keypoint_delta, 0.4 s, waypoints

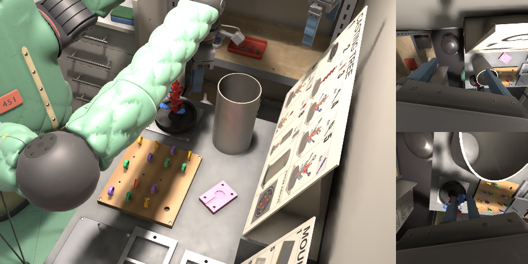R 30 746 792, -5 98 -18, 16 -17 -97, 22. L 295 578 808, 0 100 0, -58 0 -81, 110. Camera 899, 3 76 65, 100 -5 0

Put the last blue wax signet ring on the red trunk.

R517561538456493496467499507 L500500499500500501499500501
